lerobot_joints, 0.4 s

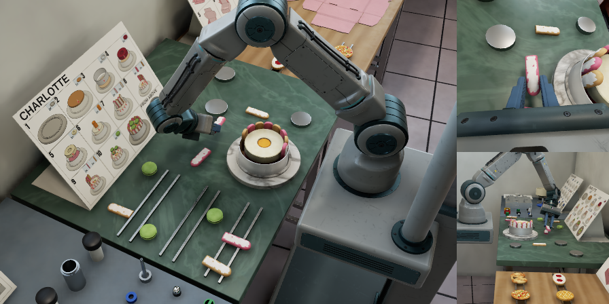R joints -15 41 3 107 -40 68 -47, 483 -5 65, -22 -67 -71, -97 6 24, 22. Torso joints 539. Base. Camera 40 898 1065, 27 -62 -74, -92 -39 -1
{"j1.pos": -14.9, "j2.pos": 41.1, "j3.pos": 2.7, "j4.pos": 107.2, "j5.pos": -40.2, "j6.pos": 68.1, "j7.pos": -46.6, "grip.pos": 20, "t1.pos": 538.9, "forward.pos": 0.0, "left.pos": 0.0, "turn_left.pos": 0.0}

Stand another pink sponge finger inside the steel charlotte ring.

{"j1.pos": -6.9, "j2.pos": 36.3, "j3.pos": 13.3, "j4.pos": 107.1, "j5.pos": -35.4, "j6.pos": 79.3, "j7.pos": -86.7, "grip.pos": 20, "t1.pos": 538.9, "forward.pos": -0.2, "left.pos": 0.0, "turn_left.pos": 0.0}
